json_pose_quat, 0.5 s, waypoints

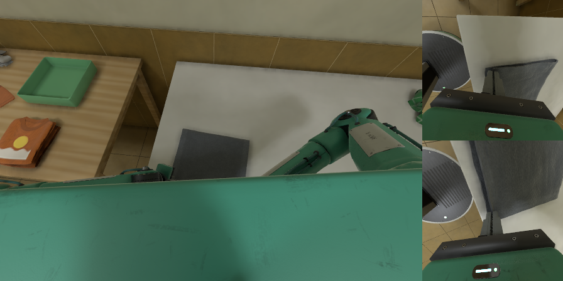R 245 -113 828, 33 -8 -94, 91 -23 34, 3. L 310 140 829, 32 -12 -94, 87 -35 35, 3. Base. Head -3 63. Camera 117 -3 1523, 45 -2 -89, -5 -100 0
{"right": {"position": [0.245, -0.113, 0.828], "rotation": [0.136, 0.776, 0.607, 0.107], "gripper": 0.003}, "left": {"position": [0.310, 0.140, 0.829], "rotation": [0.144, 0.815, 0.553, 0.101], "gripper": 0.003}, "base": [0.000, 0.000, 0.000], "head": [-0.052, 1.100]}

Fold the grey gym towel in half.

{"right": {"position": [0.242, -0.112, 0.832], "rotation": [0.123, 0.778, 0.609, 0.098], "gripper": 0.042}, "left": {"position": [0.307, 0.140, 0.833], "rotation": [0.129, 0.817, 0.554, 0.093], "gripper": 0.042}, "head": [-0.050, 1.098]}
